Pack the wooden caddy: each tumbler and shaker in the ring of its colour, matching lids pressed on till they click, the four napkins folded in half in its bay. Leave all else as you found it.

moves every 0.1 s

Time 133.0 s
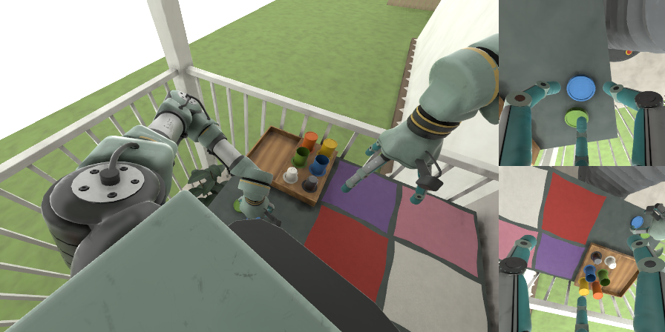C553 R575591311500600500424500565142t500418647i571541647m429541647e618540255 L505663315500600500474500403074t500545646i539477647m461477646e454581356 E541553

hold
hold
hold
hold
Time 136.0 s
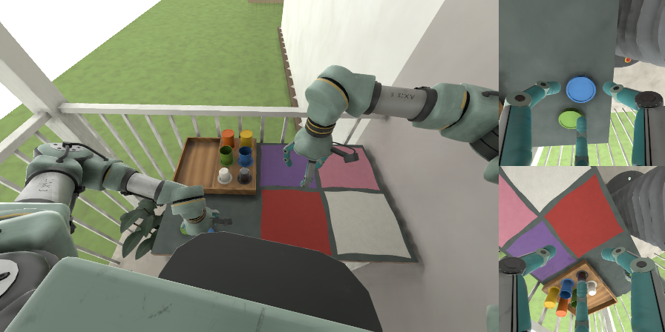C551 R538606334500600500407500462075t500448647i537521647m463521647e602545305 L461662309500600500539500408074t500545646i539477647m461477646e396581318 E512552

R519522492500477500500t500510500i495498500m505497500 L501504499500491500500
R519522493501478500500t500512500i495497500m505497500 L501504500501490500500
R519522493501477500500t500512500 L500504500500490500500
R519522493500477500500t500503500i494496499m506497499 L500503499500490500500
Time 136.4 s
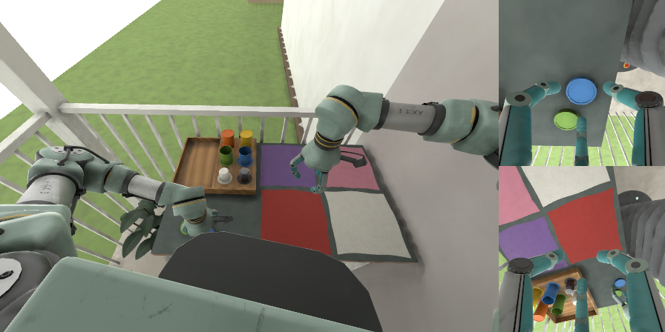C551 R545614332500600500424500436054t500463647i529517647m471517647e607548302 L462664309500600500551500414074t500545646i539477647m461477646e396583317 E512552

R518522492500477500500t500513496i481489493m519489493 L500503499500490500500
R518522492500478500500t500503499i497498499m503498499 L500504499501491500500
R518522492500478500500t500513497i489494496m511494496 L500504499500491500500
R519522493500477500500t500498502i510506503m490506503 L500503499500491500500
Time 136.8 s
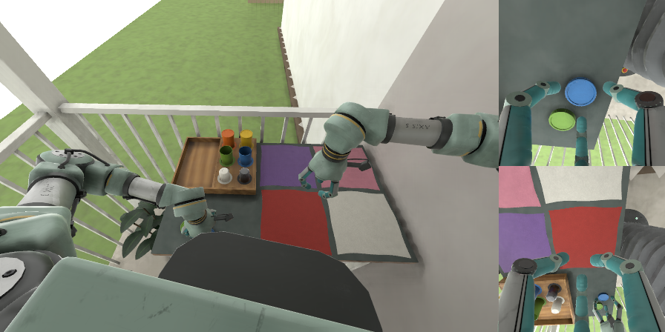C551 R552622329500600500444500417032t500472645i519511644m481511644e612550298 L462665309500600500560500420074t500545646i539477647m461477646e395585316 E512552

R519522493500477500500 L501503500500492500500
R519522493500477500500 L500503500500493500500
R518522492500477500500 L501503499500494500500
R518522492500478500500 L500502499501495500500
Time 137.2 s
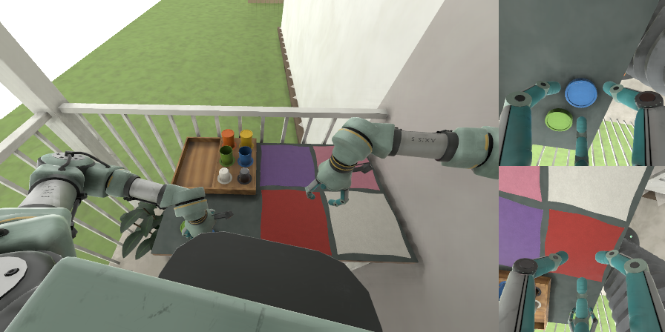C551 R558630327500600500469500405049t500468647i528516646m472516646e616553294 L462666309500600500567500426074t500545646i539477647m461477646e395586315 E512552

R517521493500479500500 L500501499501495500500
R515518494500482500500 L500501499
R513515495501484500500 L500501499500497500500
R509511496501489500500
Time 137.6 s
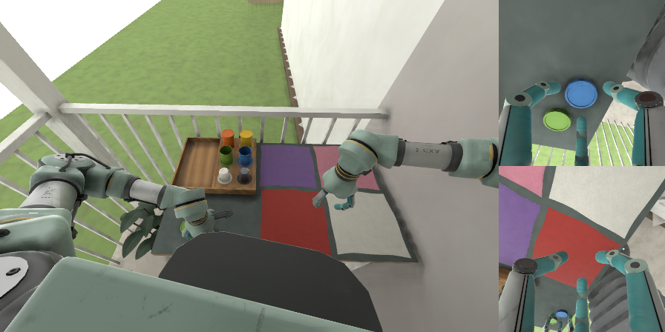C551 R563636325500600500490500400049t500467647i528516646m472517646e620555291 L462666309500600500570500429074t500545646i539477647m461477646e395587315 E512552

R506507497500493500500
R503504498500496500500
hold
R500500499
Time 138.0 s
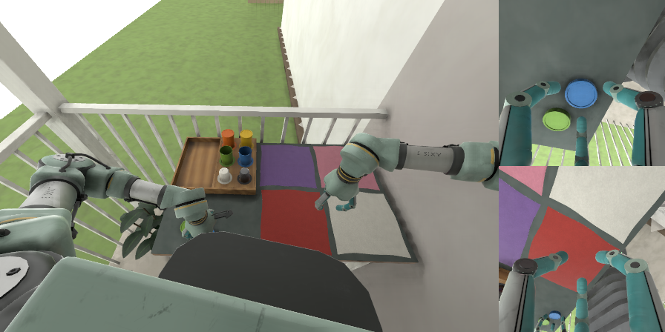C551 R564637325500600500495500400049t500467647i528516646m472517646e620556290 L462666309500600500571500429074t500545646i539477647m461477646e395587315 E512552

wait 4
L499501500
R499500498
hold
hold
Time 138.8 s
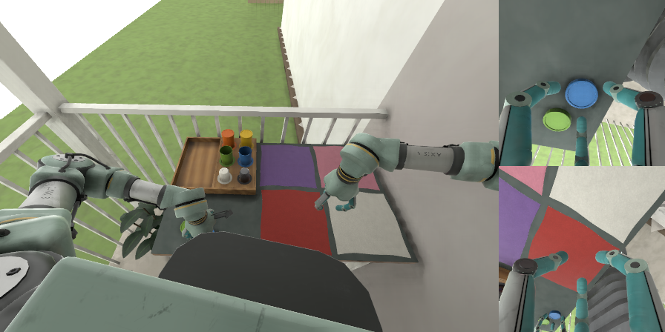C551 R564637325500600500495500400049t500467647i528516646m472517646e620555290 L462666309500600500570500429074t500545646i539477647m461477646e395587315 E512552

R500500499 L500500499
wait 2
L500501499
L500502499500499500500
L500504498
L500505498
L500505498
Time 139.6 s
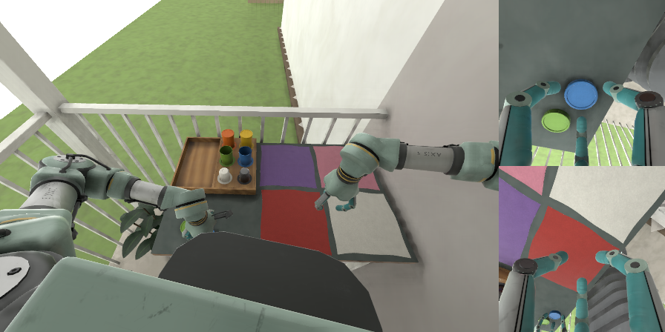C551 R564637325500600500495500400049t500467647i528516646m472517646e620555290 L462667309500600500571500430074t500545646i539477647m461477646e395588314 E512552

L500505499
L500505499500500499500
L500505499
L499505499
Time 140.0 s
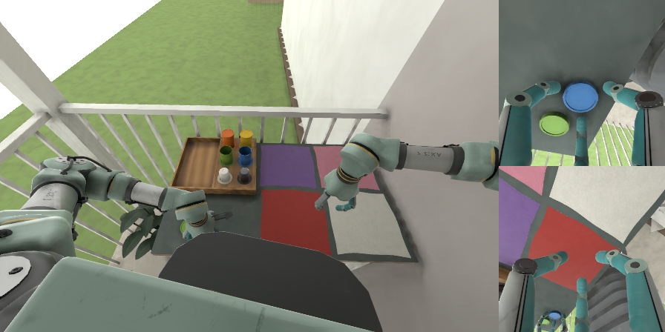C551 R564637325500600500495500400049t500467647i528516646m472517646e620555290 L462669309500600500571500430074t500545646i539477647m461477646e395589314 E512552

L500506499
L500506499
L500506499
hold
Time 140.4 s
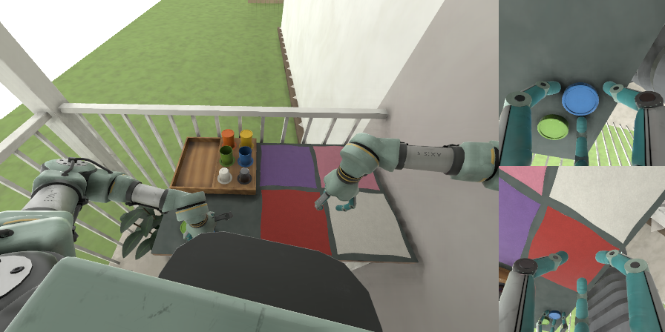C551 R564637325500600500495500400049t500467647i528516646m472517646e620555290 L462671309501600500571500430074t500545646i539477646m461477646e395589313 E512552

L500500499
Lm500500501
hold
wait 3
Lt500496500i496503500m504503500
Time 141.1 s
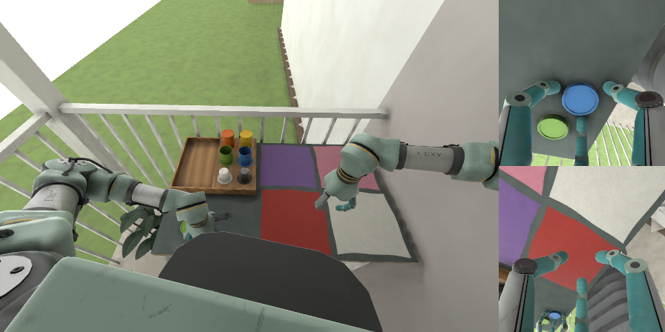C551 R564637325500600500495500400049t500467647i528516646m472517646e620555290 L462671309500600500571500430074t500545646i539477646m461477647e395589313 E512552

L499501499
Lt500495501i496503500
Lt500496501i496502500m504503500
Lt500496500i496502500m504503500
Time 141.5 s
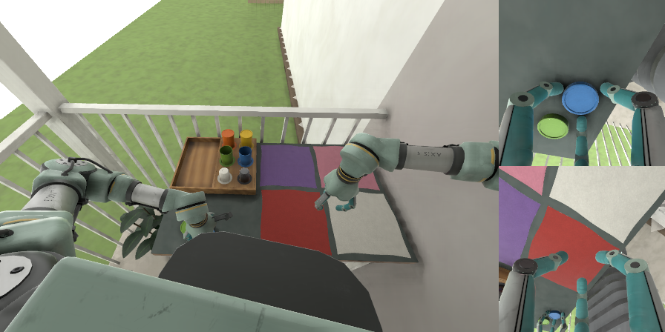C551 R564637325500600500495500400049t500467647i528516646m472517646e621555290 L461671309500600500571500430066t500540647i535480647m463478647e395589313 E512552

Lt500495500i496502500m504503500
Lt500494500i496502500m505503500
Lt500495500i496502500
Lt500495500i496502500
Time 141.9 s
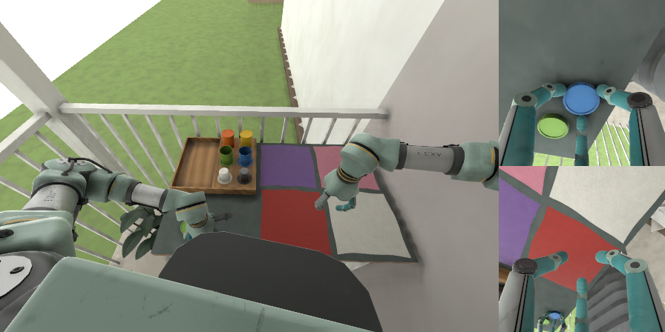C551 R564637325500600500495500400049t500467647i528516646m472517646e621555290 L461671309500600500571500430058t500534647i531482647m464479647e395589313 E512552

Lt500497500i499501500m505503500
Lt500500499
Li501500500m505503500
hold
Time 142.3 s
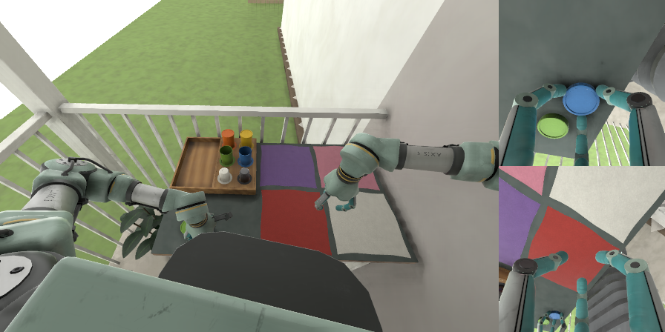C551 R564637325500600500495500400049t500467647i528516646m472517646e620555290 L461671309500600500571500430056t500533646i530482647m466480647e395589313 E512552

L501500500m505503499
L501501500t500501501
Lm505503500
Lt500498500i495503499m504503499
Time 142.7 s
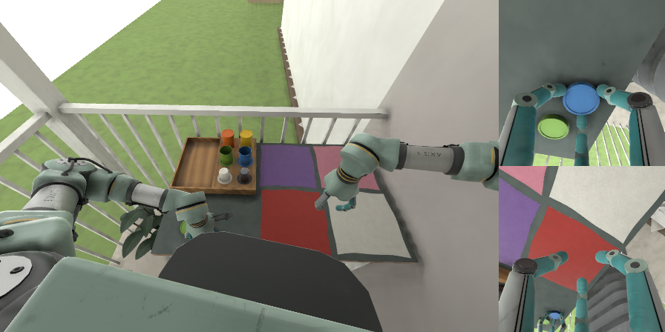C551 R564637325500600500495500400049t500467647i528516646m472517646e620555290 L461671309500600500571500430054t500534647i531482647m469482647e395589313 E512552

Lt500493498i490506497m509505497
Lt500488496i485509495m514508495
Lm514508495
hold
L500501499t500490497
hold
Li486508495
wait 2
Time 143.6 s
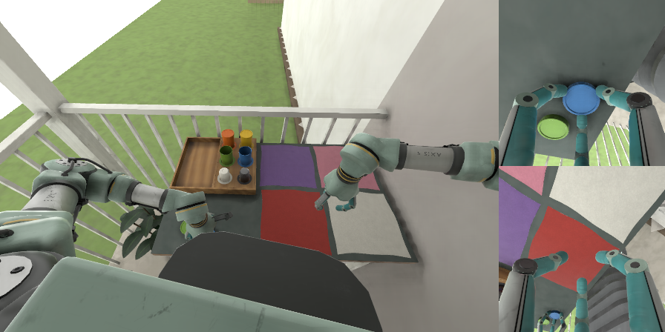C551 R564637325500600500495500400049t500467647i528516646m472517646e620555290 L462671309500600500571500430051t500532646i529483646m470483646e395589313 E512552

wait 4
L500499499
hold
L500496500
L500494501
L500492501
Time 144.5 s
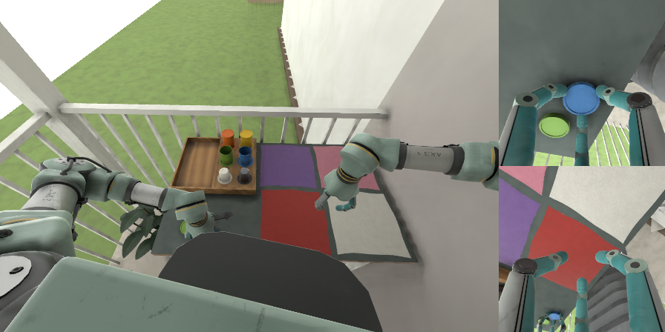C551 R564637325500600500495500400049t500467647i528516646m472517646e620555290 L462670309501600500571500430051t500533646i529483646m470483646e395589314 E512552

L500491501500500501500
L500491501
L500491501
L500493501m514506496
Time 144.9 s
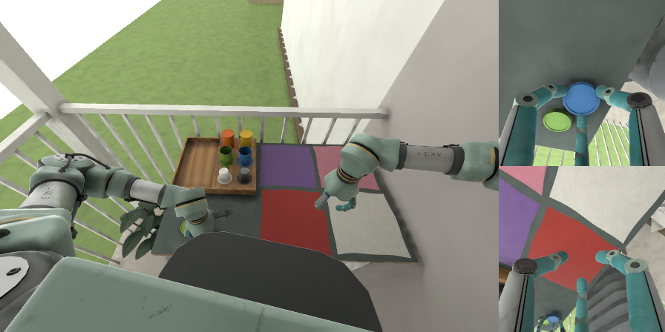C551 R564637325500600500495500400049t500467647i528516646m472517646e620555290 L462666310500600500571500430051t500533646i529483646m470483646e395587315 E512552

hold
L500498500
hold
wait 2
L501498502
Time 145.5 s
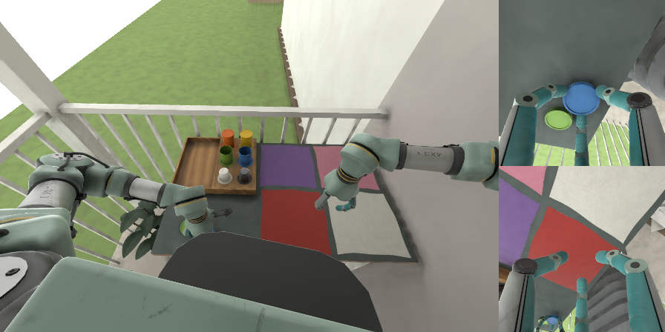C551 R564637325500600500495500400049t500467647i528516646m472517646e620555290 L462666310500600500571500430051t500532646i529483646m471483646e395586315 E512552

L502496504
L504492510500499500500
L506489514
L509484521500498500500
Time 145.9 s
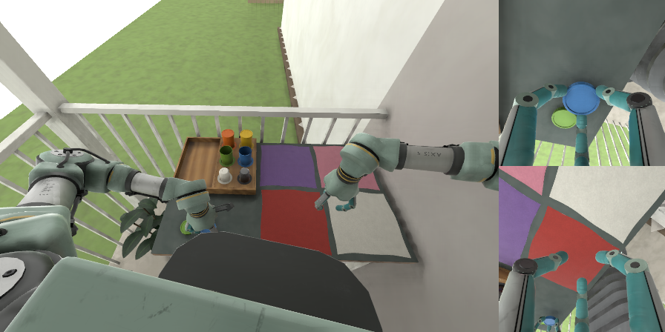C551 R564637325500600500495500400049t500467647i528516646m472517646e621555290 L463663314500600500572500430051t500532646i529483646m471483646e396585316 E512552

L511480525500498500500
L513477528500498500500
L513476530500497500500
L513476531
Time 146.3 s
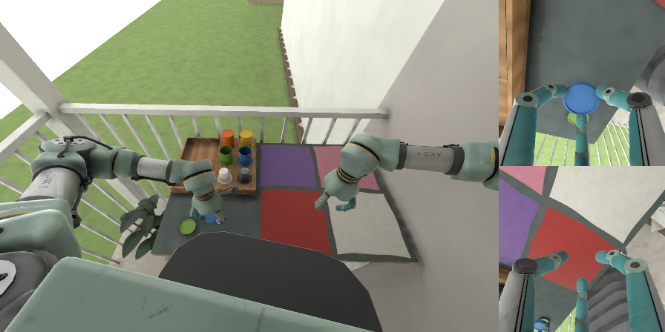C551 R564637325500600500495500400049t500467647i528516646m472517646e620555290 L467655324500600500574500432051t500532646i529483646m471483646e399580321 E512552

L513476531500497500500
L513475531
L514475531501497500500
L514476531
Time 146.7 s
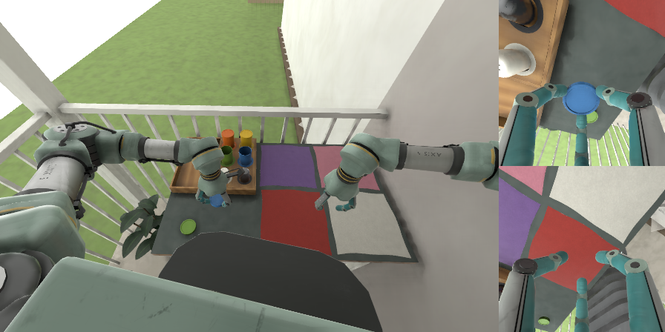C551 R564637325500600500495500400049t500467647i528516646m472517646e620555290 L471647334500600500575500434051t500532646i529483646m471483646e403575326 E512552

L514478532500497500500
L514480533500497500500
L515483534500497500500i485507495m513507496
L515486535
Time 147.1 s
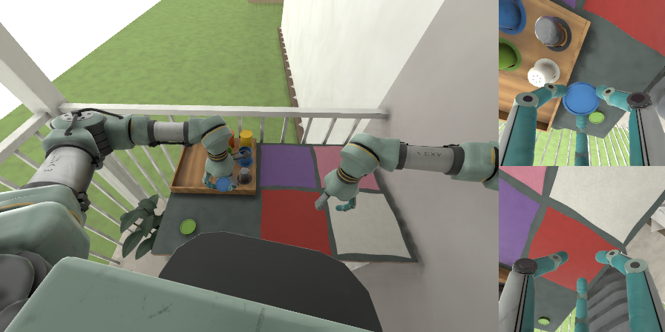C551 R564637325500600500495500400049t500467647i528516646m472517646e620555290 L477640347499600500578500437051t500532646i529483646m471483646e409570330 E512552

L516489536501498500500
L516492537501498500500
L516496538
L516498538500498500500
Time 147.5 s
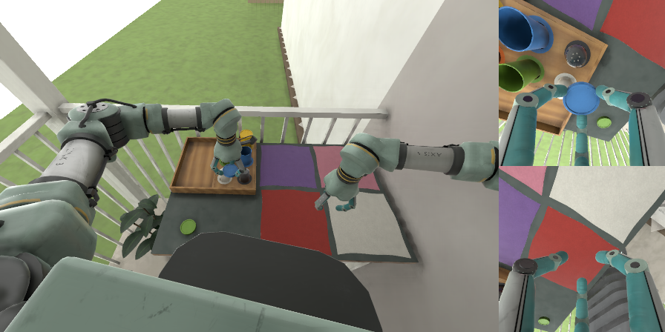C551 R564637325500600500495500400049t500467647i528516646m472517646e620555290 L483637360499600500579500439051t500532646i529483646m471483646e418567334 E512552

L516500538
L516500537500498499500
L516501538501498499500
L516500538
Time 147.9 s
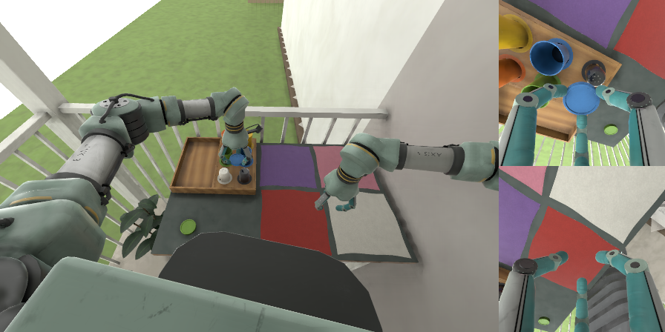C551 R564637325500600500495500400049t500467647i528516646m472517646e620555289 L488637372500600499580500441051t500532646i529483646m471483646e428566337 E512552

L516501538501498500500
L515501537
L515502535501498500500
L512506527
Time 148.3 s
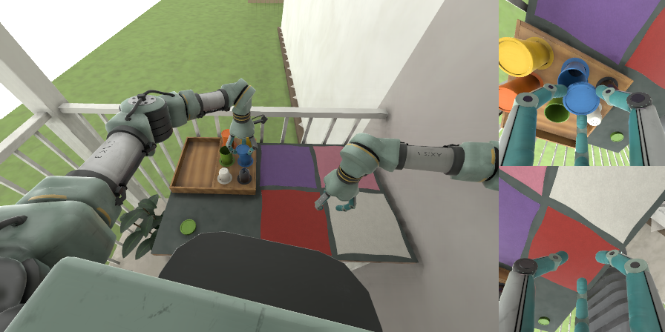C552 R567636322500600500495500400049t500467647i528516646m472517646e623555287 L495637383500600499582500442051t500532646i529483646m471483646e444565337 E512552

L508510519
L504512510
L501510504
hold
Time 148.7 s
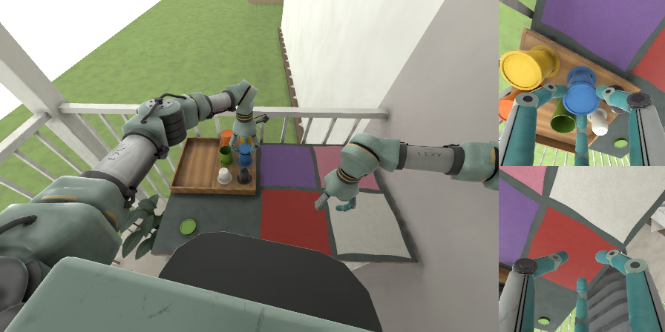C552 R567636322500600500495500400049t500467647i528516646m472517646e623555287 L498641388500600500582500443051t500532646i529483646m471483646e452567336 E512552

hold
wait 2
L500501498
hold
L499502498
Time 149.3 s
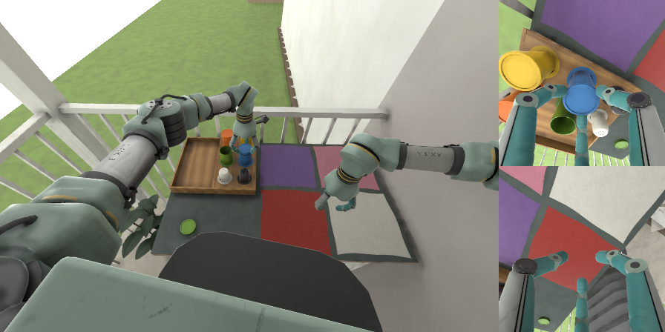C552 R567636322500600500495500400049t500467647i528516646m472517646e623555287 L498641388500600500582500443051t500532646i529483646m471483646e452568336 E512552

L499502499
L499502499
L500502499
L500502499
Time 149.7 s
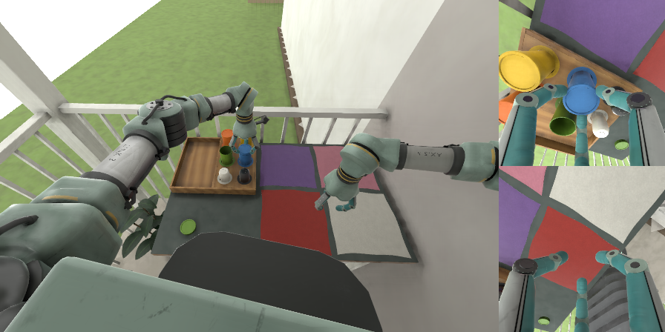C552 R567636322500600500495500400049t500467647i528516646m472517646e623555287 L498642388500600500582500443051t500532646i529483646m471483646e453568336 E512552

L500503499
hold
L499503498
L499504498
L499500499
